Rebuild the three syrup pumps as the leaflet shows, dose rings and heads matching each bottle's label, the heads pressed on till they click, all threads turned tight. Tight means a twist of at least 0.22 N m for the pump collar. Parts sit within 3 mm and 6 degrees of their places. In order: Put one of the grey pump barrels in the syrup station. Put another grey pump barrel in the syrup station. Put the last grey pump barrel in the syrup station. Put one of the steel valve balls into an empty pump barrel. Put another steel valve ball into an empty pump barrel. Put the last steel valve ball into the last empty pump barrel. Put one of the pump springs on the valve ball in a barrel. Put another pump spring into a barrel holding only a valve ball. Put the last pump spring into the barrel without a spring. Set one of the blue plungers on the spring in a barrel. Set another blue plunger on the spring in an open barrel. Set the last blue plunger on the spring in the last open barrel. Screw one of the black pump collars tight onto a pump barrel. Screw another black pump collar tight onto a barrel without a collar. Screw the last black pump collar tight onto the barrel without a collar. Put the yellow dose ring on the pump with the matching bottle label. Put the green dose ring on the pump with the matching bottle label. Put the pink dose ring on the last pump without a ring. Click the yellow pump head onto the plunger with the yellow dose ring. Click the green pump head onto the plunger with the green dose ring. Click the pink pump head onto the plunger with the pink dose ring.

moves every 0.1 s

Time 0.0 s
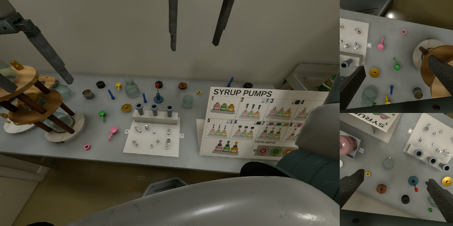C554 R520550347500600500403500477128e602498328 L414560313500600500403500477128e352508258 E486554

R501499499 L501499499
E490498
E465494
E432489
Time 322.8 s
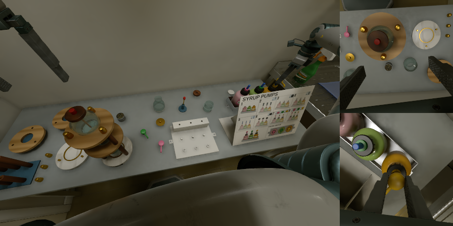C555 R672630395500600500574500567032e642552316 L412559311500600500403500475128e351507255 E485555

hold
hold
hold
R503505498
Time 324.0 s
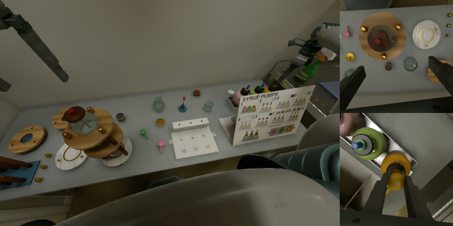C555 R672630395500600500574500568034e642552315 L412559311500600500403500475128e351507255 E485555

hold
hold
hold
hold
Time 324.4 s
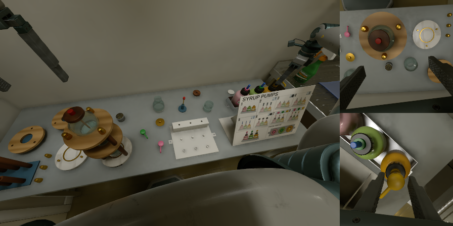C556 R672630394500600500574500567048e642552315 L412559311500600500403500475128e350507254 E485555

hold
hold
R498499498
R497498498
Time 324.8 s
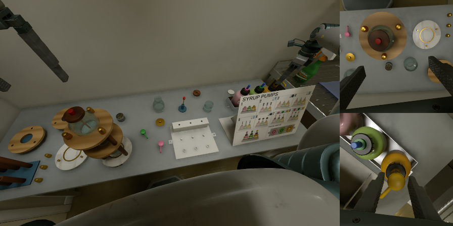C556 R671630394500600500574500567048e642552315 L412559311500600500403500475128e350507254 E485555

R497498498
hold
hold
hold
R496481497500501500504
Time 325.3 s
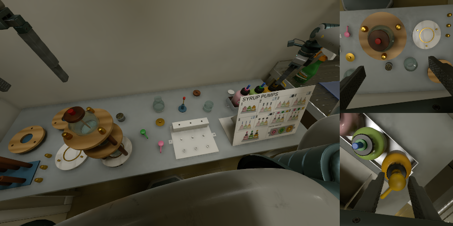C556 R671630394500600500574500567048e642552314 L412559311500600500403500475128e350507254 E485555

R491466495
R474464490499502499500
R457475485498503499500
R444488481498505498500
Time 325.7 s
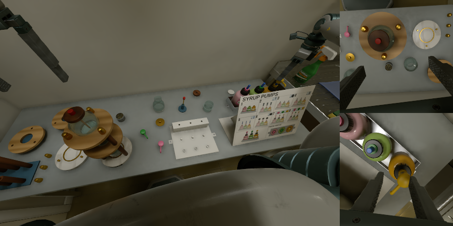C556 R664621392501600499575500566052e646548309 L412559311500600500403500475128e350507254 E485555

R437496479498505498500e511496482
R434501478498505499500
R432503477497505499500
R432505476497506499500
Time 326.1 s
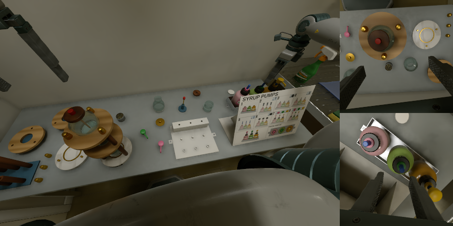C556 R643620386504600497579499561052e649548303 L412559311500600500403500475128e350507254 E485555

R432505476497506499500
R432505477497506499500
R431504477497505500500
R431504477496505500500
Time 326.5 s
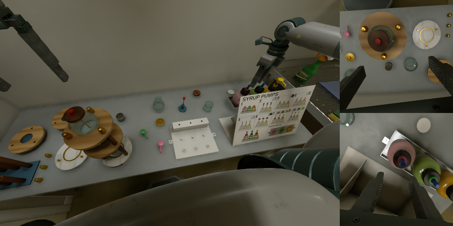C555 R620622379506600494583499556052e649548304 L412559311500600500403500475128e350507254 E485555

R431504477497505499500e486493521
R432505477497505499500e482492526
R432505477497506499500e481491526
R432505476496506500500
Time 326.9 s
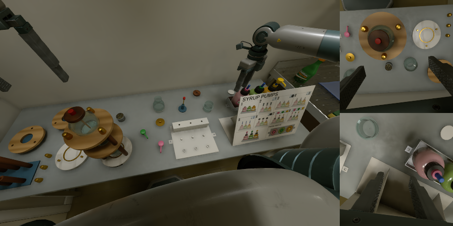C556 R597624371507599490586499551052e644546311 L412559311500600500403500475128e351507254 E485555

R432505477497505500500
R433505477497505499500
R433507477497505499500
R433508477497505499500e462494538
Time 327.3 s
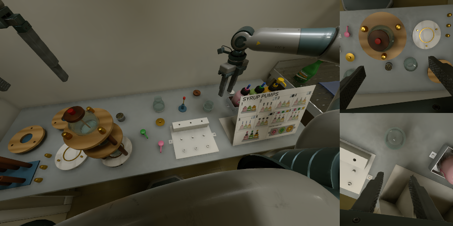C556 R574626364508599486589499545052e635544322 L412559311500600500403500475128e351507254 E485555

R433510478497506500500e460495537
R434512478497506500500e456496537
R434514478497506499500
R435514477497505499500
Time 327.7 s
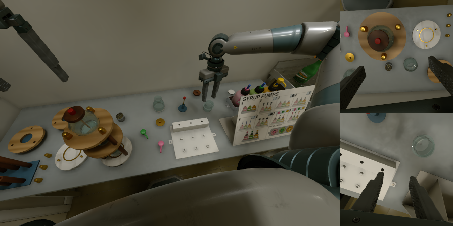C556 R552630357508598482592499539052e621542335 L412559311500600500403500475128e351507254 E485555

R435515477497505500500
R435516478497505500500
R435516478497505500500
R435516478497505500500e441510527
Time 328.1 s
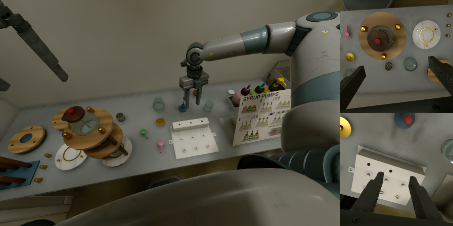C556 R529636350508597478594499534052e603545346 L412559311500600500403500475128e351507254 E485555

R435516478497505500500e439511524
R435517479497505500500e436512521
R435517479497506500500
R435516478497506500500
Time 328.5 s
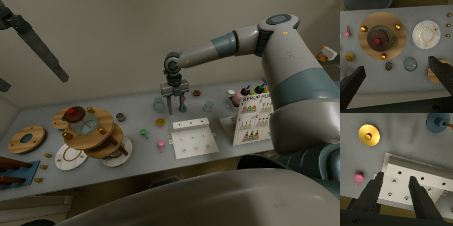C556 R510641344508596475596500529052e582549354 L412559311500600500403500475128e351507254 E485555

R435516478498506500500
R436516478498505500500
R436517478498505500500
R436518478497505500500
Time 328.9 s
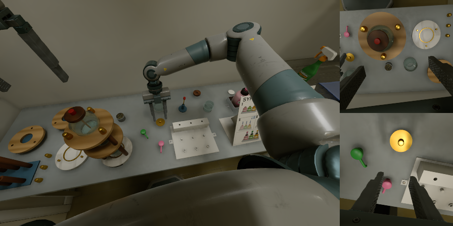C556 R485648336507595471598499522052e561555357 L412559311500600500403500475128e351507254 E485555

R436519479497505500500
R443521481497505500500
R452523484498505500500
R468525488
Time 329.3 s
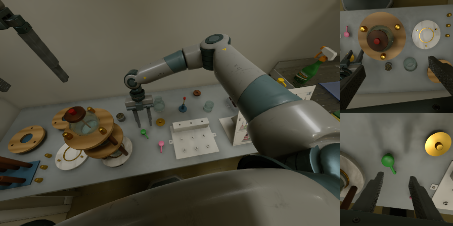C556 R465655330506594467599499516052e541563355 L412559311500600500403500475128e352507254 E485555

R483525493500502501500
R494518497e492510497
R499510499
hold
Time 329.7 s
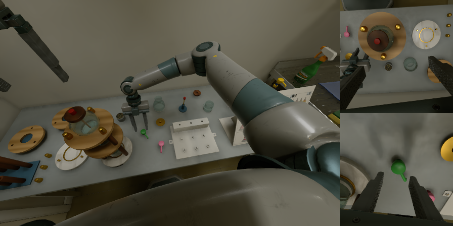C556 R460662329505594466599500514052e536568354 L413559311500600500403500475128e352507254 E485555

hold
hold
hold
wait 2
R503499500
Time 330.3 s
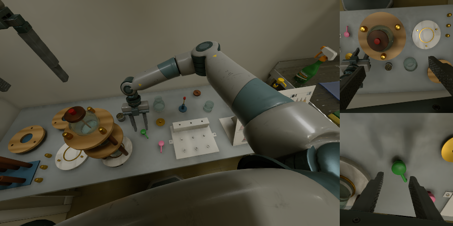C556 R460662329505594466599500514052e536568354 L413559311500600500403500475128e351507254 E485555

R504500501
hold
hold
hold
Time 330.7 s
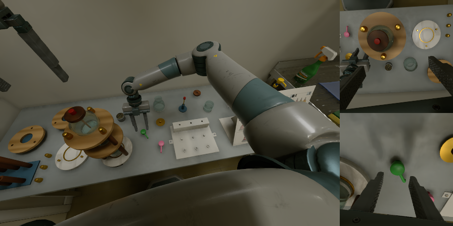C556 R460662329505594466599500514052e537568354 L413559311500600500403500475128e351507254 E485555

R501499499
hold
R501500499
R501508499
R501519499
R502524498
